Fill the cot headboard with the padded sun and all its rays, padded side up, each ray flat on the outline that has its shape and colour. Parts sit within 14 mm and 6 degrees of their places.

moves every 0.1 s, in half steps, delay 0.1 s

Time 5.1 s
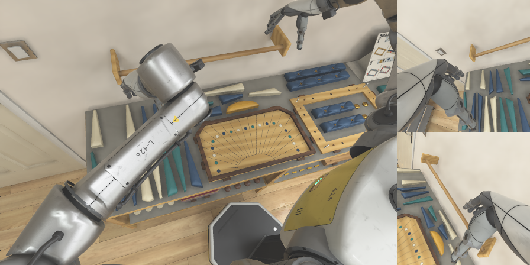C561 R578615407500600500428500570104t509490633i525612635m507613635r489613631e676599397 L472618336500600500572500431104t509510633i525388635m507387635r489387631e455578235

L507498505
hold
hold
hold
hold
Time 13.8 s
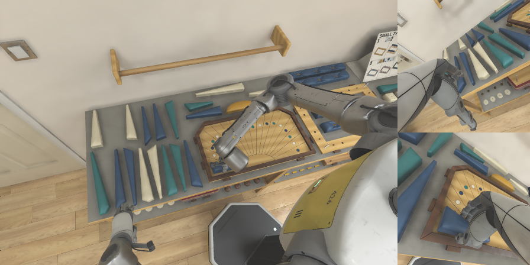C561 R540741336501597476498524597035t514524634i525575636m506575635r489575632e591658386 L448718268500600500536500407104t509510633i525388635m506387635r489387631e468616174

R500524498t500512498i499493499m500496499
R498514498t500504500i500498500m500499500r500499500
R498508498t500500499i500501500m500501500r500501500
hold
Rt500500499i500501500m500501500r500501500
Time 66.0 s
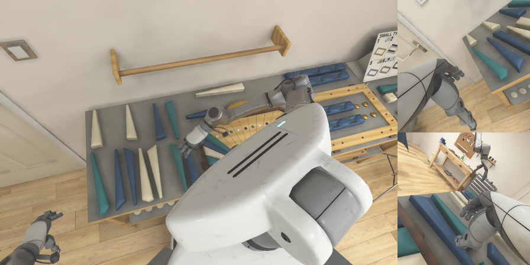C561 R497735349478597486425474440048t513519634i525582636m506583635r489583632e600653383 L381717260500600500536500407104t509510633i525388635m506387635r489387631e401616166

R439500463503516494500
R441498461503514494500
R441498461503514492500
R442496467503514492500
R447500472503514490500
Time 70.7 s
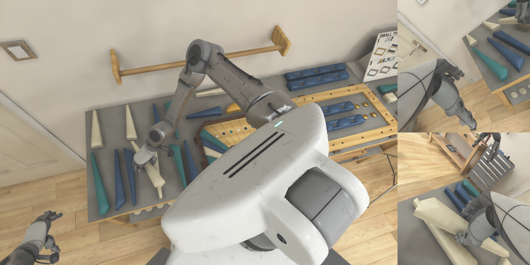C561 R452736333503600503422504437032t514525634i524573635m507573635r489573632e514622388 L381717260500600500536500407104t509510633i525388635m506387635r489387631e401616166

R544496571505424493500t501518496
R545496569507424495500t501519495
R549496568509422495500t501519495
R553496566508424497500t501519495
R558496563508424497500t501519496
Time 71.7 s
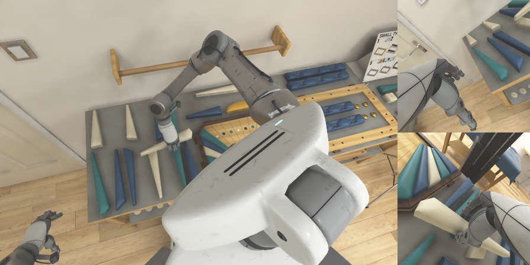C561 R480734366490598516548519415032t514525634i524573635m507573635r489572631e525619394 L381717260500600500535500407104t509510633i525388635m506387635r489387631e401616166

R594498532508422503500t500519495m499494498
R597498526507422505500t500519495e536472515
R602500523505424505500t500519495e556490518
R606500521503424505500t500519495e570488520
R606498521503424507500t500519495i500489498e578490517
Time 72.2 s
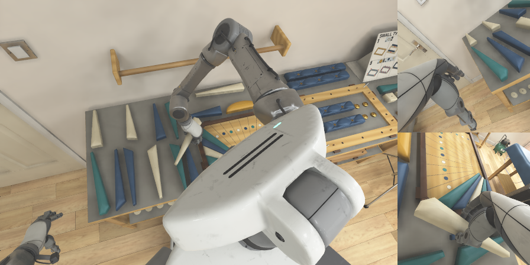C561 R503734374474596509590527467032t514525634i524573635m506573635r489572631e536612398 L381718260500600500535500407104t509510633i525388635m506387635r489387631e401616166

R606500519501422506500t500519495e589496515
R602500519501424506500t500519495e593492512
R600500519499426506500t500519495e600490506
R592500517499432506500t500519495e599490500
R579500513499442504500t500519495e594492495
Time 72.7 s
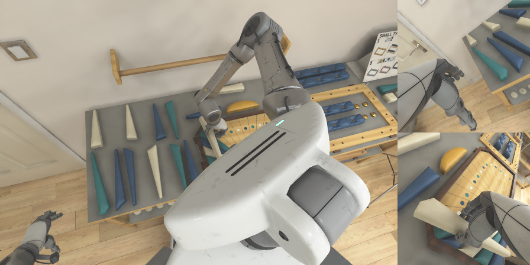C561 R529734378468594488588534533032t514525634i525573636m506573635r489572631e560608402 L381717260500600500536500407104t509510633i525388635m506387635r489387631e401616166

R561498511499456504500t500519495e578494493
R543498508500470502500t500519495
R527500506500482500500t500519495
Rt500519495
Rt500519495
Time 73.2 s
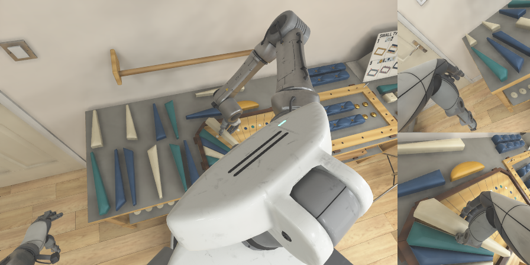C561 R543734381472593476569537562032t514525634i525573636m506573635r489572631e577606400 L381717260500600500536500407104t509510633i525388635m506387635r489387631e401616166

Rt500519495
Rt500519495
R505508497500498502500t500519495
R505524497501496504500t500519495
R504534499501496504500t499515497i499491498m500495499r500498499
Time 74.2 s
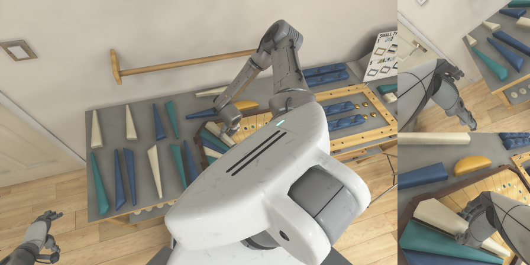C561 R544744380471592475567538564033t514524634i525573635m506573635r489573631e575614401 L381717260500600500536500407104t509510633i525388635m506387635r489387631e401616166

Rt500499500m500501500
Ri500501500r500501500
Ri500501499m500501499r500501500
R502496500497502504500t500499500i500502499m500501500r500502500
R502494500495504505500t499496500i500506500m500506500r500506500
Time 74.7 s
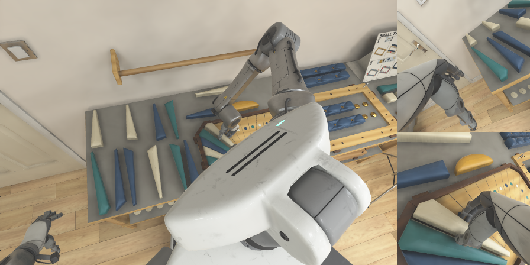C561 R543746381470592475567538564036t514523634i525574636m506574635r489574631e574616401 L381717260500600500536500407104t509510633i525388635m506387635r489387631e401616166

R502494502493508507500t499495500i500507500m500507500r500508500
R498494502491510507500t500498500m500506500
R496494501493510505500
R494494499495506503500
R491496495
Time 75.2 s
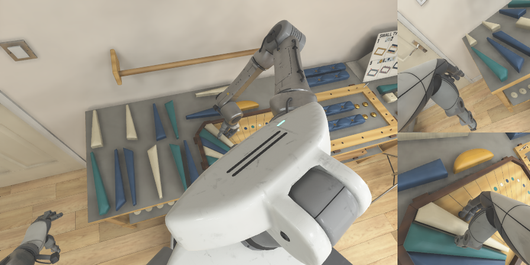C561 R542744381464589472569545557046t513519634i525582636m506582635r489582631e578614400 L381717260500600500536500407104t509510633i525388635m506387635r489387631e401616166

R491498495e488500502
R493498495e488500502
R496498497e488498502
Re494500501
hold
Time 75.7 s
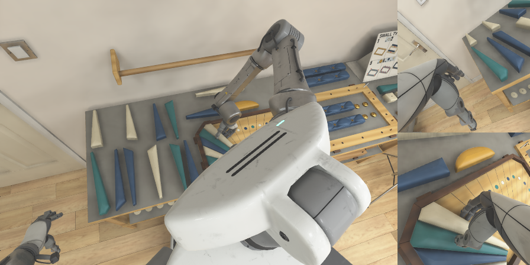C561 R540744380463589472569546556046t513519634i525582636m506582635r489582631e576613401 L381717260500600500536500407104t509510633i525388635m506387635r489387631e401616166

hold
hold
R502486500
R500470498
R490456486503504496500
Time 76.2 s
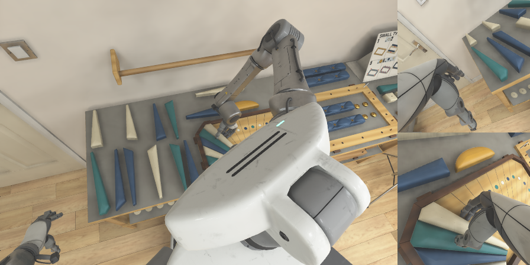C561 R540743380463589472569546556046t513520634i525582636m506582635r489582631e576612401 L381717260500600500536500407104t509510633i525388635m506387635r489387631e401616166

R474454468507508493500t500499500i500501500m500501500r500501501
R450470440510512485500e422514509
R427488417513516478500e364550504
R413502403516520474500e331574492
R409508400516522472500
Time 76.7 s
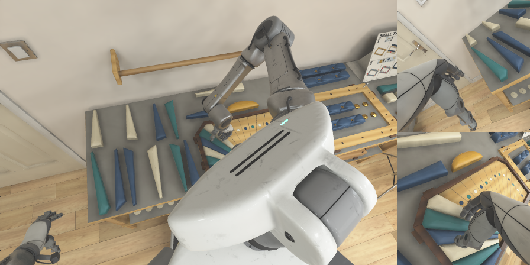C561 R530734370470594481578535552048t513519634i525583636m506583636r489583632e563613402 L381717260500600500536500407104t509510633i525388635m506387635r489387631e401616166

R411508400514520472500
R419508403512518473500
R431508415509516477500
R445508433509514483500
R460506454506510489500
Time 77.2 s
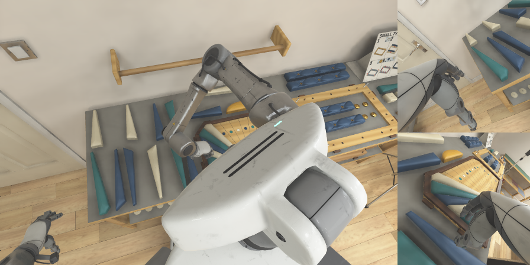C561 R509737346493600497591508540048t513519634i525583636m506583636r489583632e524633390 L381718260500600500536500407104t509510633i525388635m506387635r489387631e401616166

R472504468503506492500
R486502484501504496500
hold
hold
hold
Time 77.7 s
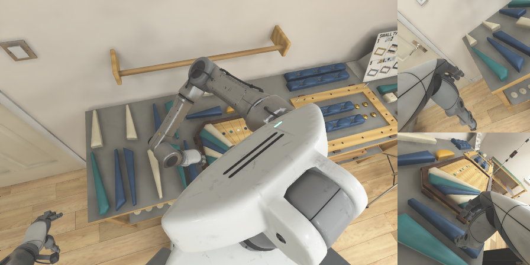C561 R502738339500600500594500534048t513519634i525583636m506583636r489583632e514639384 L381717260500600500536500407104t509510633i525388635m506387635r489387631e401616166

R504512501t500501500i500499500m500499500
R504526501t500502500i500498500m500498500r500498500
R504538501t500503500m500499500r500497500
R504544501t501508499i500495499m500498499r500494500
R502542500t500503500i500497500m500497500r500497500
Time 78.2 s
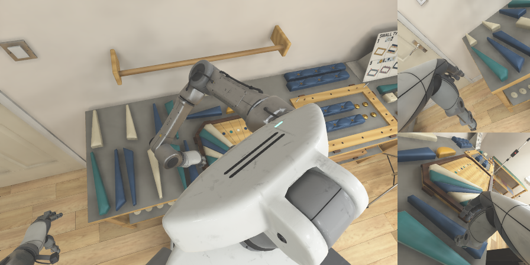C561 R502743339500600500594500535045t514520634i525581636m506582635r489582632e514642382 L381717260500600500536500407104t509510633i525388635m506387635r489387631e401616166

R502534498t501504500i500495500m500495500r500495500
R502518500t500503500i500496500r500494500
R504508501t500499500i500495500m500495500
Ri500495500m500495500r500499499
Ri500501500m500495500
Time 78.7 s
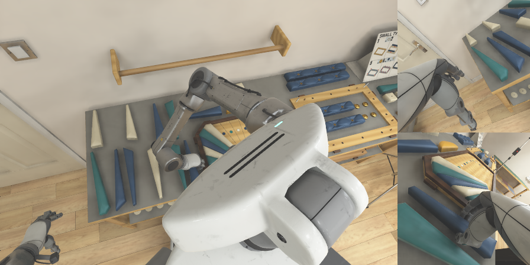C561 R502750339500600500594500535035t514525634i525575635m506576635r489575632e515647380 L381717260500600500536500407104t509510633i525388635m506387635r489387631e401616166

Ri500502500m500495500
Rt500505499i499497499m500499499
Rt501512498i499491499m500498499r500499500
Rt502519496i499488497m500496498
R502496498t501519496m500495498r500498500
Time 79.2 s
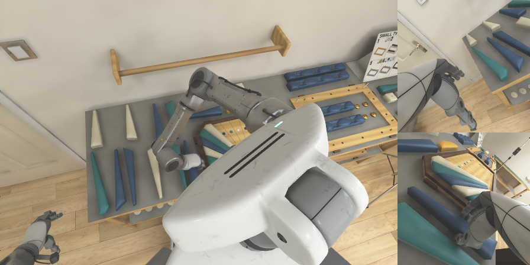C561 R502750339500600500594501535033t514524634i525573635m506573635r489574631e515647380 L381717260500600500536500407104t509510633i525388635m506387635r489387631e401616166

R502484500t501519496i499489497m500494498
R502466500t501519496
R506446503500504498500t501519495r500498500
R511434508500514498500t501518495
R525448520501536494500t501518496
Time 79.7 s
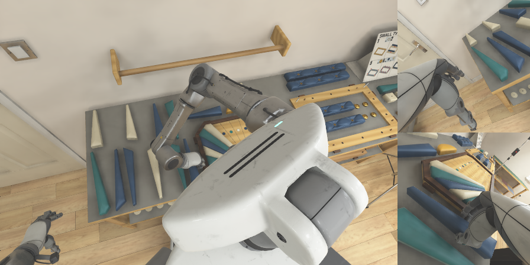C561 R503744339500600500594500534031t514525634i525572635m506573635r489574631e515643382 L381717260500600500536500407104t509510633i525388635m506387635r489387631e401616166

R540470532499558490500t501518496r500497499
R547486541498570488500t501518496
R548494543497574490500t501518496
R548496543495574489500t501519495m500494498
R550496544494574489500t501519495r500498500e603490529
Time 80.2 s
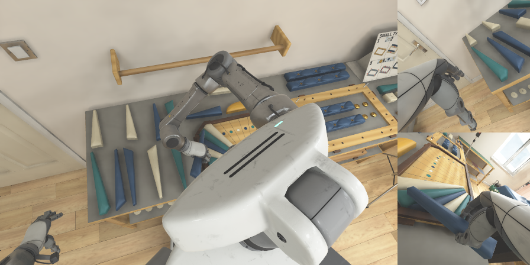C561 R512736347507600498598492483031t514525634i525572635m506573635r489573631e533639392 L381717260500600500536500407104t509510633i525388635m506387635r489387631e401616166

R550496544493576491500t501519495
R550496544493576493500t501518496
R554498544491574495500t501518496r500497499
R554498544488574496500t501518496
R554498544488576496500t501519495
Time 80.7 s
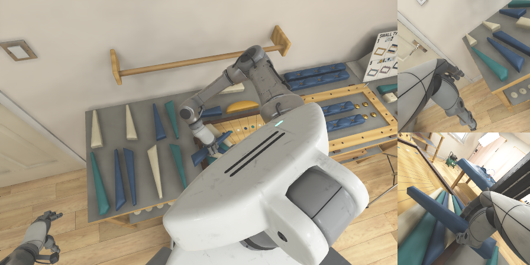C561 R525735358510598484564482426031t514525634i525572635m507573635r489573631e562636398 L381717260500600500536500407104t509510633i525388635m506387635r489387631e401616166

R554498544490576499500t501519495
R554500542490574501500t501519495
R554500542488574502500t501519495
R555500540488574502500t501519495
R555500540489576505500t501519495
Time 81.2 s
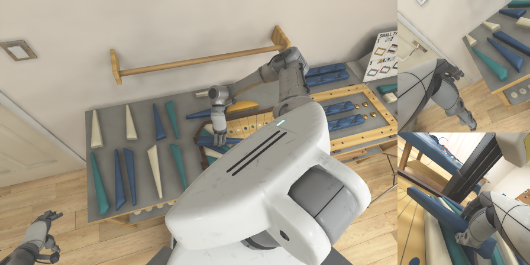C561 R538734369497596471502471404031t514525634i525572635m507573635r489573631e592634393 L381717260500600500536500407104t509510633i525388635m506387635r489387631e401616166

R555502538491574507500t501519495
R554502534493570507500t501519495
R546502529495562507500t501519496
R539500524497552508500t501519496
R528500516497538506500t501519495
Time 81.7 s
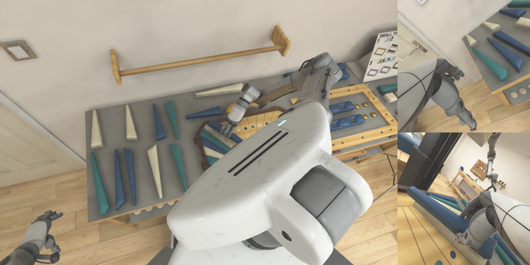C561 R550734379474592472446462425031t514525634i525572635m507573635r489573631e615630383 L381717260500600500536500407104t509510633i525388635m506387635r489387631e401616166

R519502509499524504500t501519495
R510500503502512502500t501519495
Rt501519495
Rt501519495
R501500496500500502500t501519495
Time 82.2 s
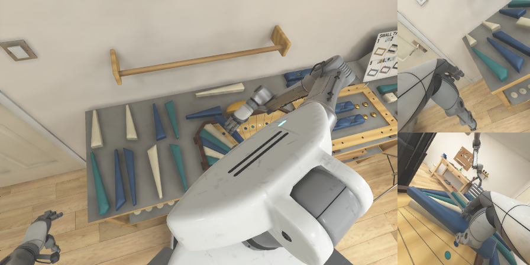C561 R554734383466591477433460437031t514525634i525572635m507573635r489573631e621629379 L381717260500600500536500407104t509510633i525388635m506387635r489387631e401616166

Rt501519495
Rt501519495
R500498498t500519495
Rt500519495
R498498498t500519495
R499498496t500519495
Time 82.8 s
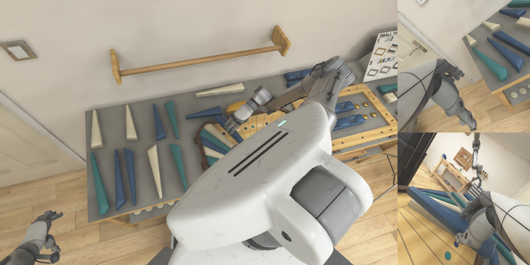C561 R554734382465591477433459438031t514525634i525572635m507573635r489573631e621629379 L381717260500600500536500407104t509510633i525388635m506387635r489387631e401616166

R499498496t500519495
Rt500519496
Rt500519496
Rt500519495
R502506498500502500500t500519495e493504505
R505520497498504500500t500519495
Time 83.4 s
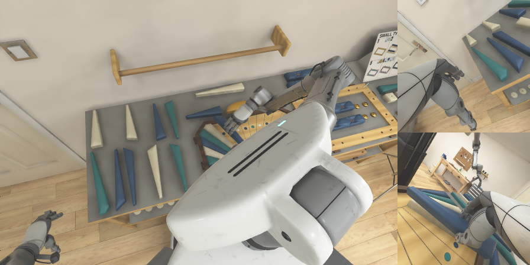C561 R554734382465591477433459437031t514525634i525572635m507573635r489573631e621629379 L381717260500600500536500407104t509510633i525388635m506387635r489387631e401616166

R505532497t500517496
R502538498t500516497i499491498m500495499
R498534498t500515497
R498528500t500515497m499496499r500498500
R498520500t500508498i500496499m500498499r500499500
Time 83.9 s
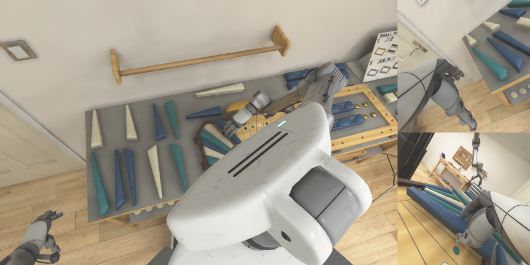C561 R554742382465591477432458439032t514524634i525572635m507572635r489573631e619636379 L381717260500600500536500407104t509510633i525388635m506387635r489387631e401616166

R498512500t500501500i500501500m500500499r500501500
Rt500499500m500501500
Ri500501500m500501500r500501500
Ri500501500m500501500r500501500
R502498500500500502500t500499500i500501500m500501500r500502500
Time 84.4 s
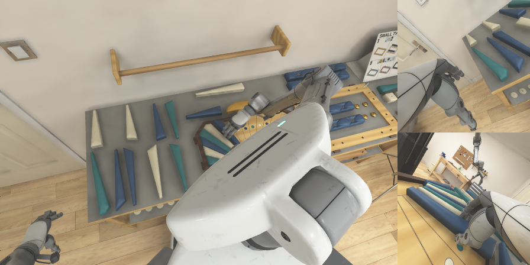C561 R553746382465591477432459439035t514522634i525573636m506574635r489574631e618639379 L381717260500600500536500407104t509510633i525388635m506387635r489387631e401616166

R502496500497500504500t499496500i500505500m500505500r500505500
R502494500497500506500t499494500i500508500m500507500r500507500
R500494498497498504500t499497500r500506500
R498494498499498504500t500500499
R492494497499498504500t500502500
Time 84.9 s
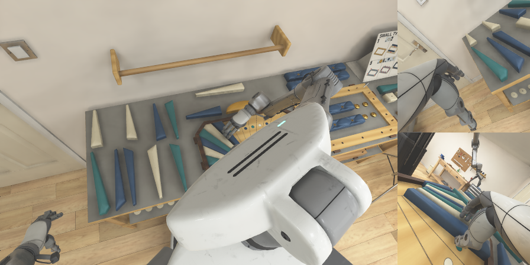C561 R553745382463589475434456440047t513518634i525581636m507581635r488581631e618640379 L381717260500600500536500407104t509510633i525388635m506387635r489387631e401616166

R489496494m500501500
R489498494
R490498497
R494498499
hold
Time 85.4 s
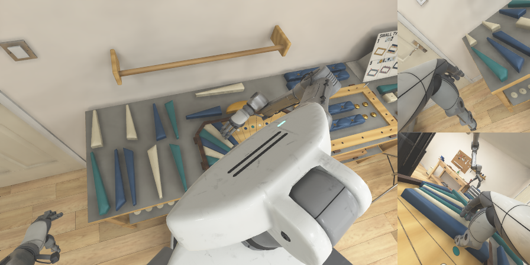C561 R551744382461589474435454439047t513519634i525582636m507582635r488582631e617641379 L381717260500600500536500407104t509510633i525388635m506387635r489387631e401616166

R500498498
hold
hold
R500488498
R502476498
R504462501
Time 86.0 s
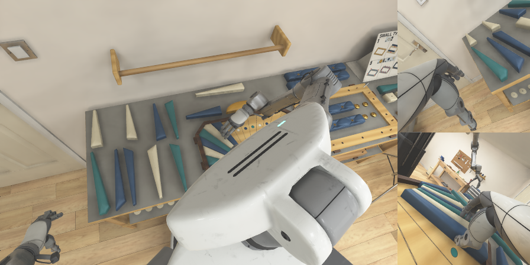C561 R550743382461589475435454439047t513519634i525582636m507582635r488582631e617640379 L381717260500600500536500407104t509510633i525388635m506387635r489387631e401616166

R506456501
R504460501
R502470498
R502482500
hold
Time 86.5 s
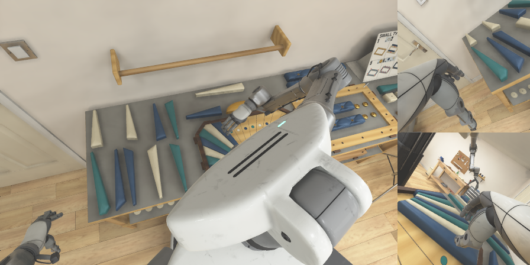C561 R551734382462589475435455439047t513519634i525582636m507582635r488582631e620631379 L381717260500600500536500407104t509510633i525388635m506387635r489387631e401616166

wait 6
R502498498
hold
hold
hold
B499499500
B498497500
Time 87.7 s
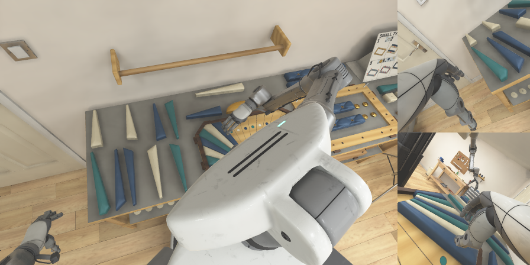C561 R551733382461589474435454439047t513519634i525582636m507582635r488582631e620631379 L381717260500600500536500407104t509510633i525388635m506387635r489387631e401616166

B495493500
B492488500
B489484500
B486480500
B483476500
